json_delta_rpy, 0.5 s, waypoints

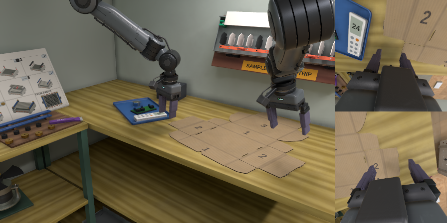R 353 -166 129, 28 -7 -96, 18 -98 12, 94. L 165 258 74, -1 7 -100, 15 -99 -7, 54. Base. Camera -419 -751 512, 47 81 -35, 87 -50 0

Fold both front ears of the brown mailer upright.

{"right": {"position": {"x": -118.2, "y": -38.5, "z": -56.5}, "rotation": {"roll": 2.9, "pitch": 15.7, "yaw": -2.8}}, "left": {"position": {"x": -0.1, "y": 0.0, "z": 0.1}, "rotation": {"roll": 0.0, "pitch": 0.1, "yaw": -0.1}}}
